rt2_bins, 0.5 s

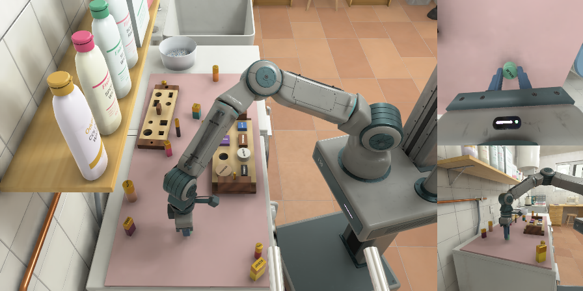R 659 46 52, 0 0 -100, 17 99 0, 31. Base. Camera 692 601 1038, -16 -65 -75, -97 25 -1

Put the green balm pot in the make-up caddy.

0 84 67 156 128 127 126 202 128 128 128
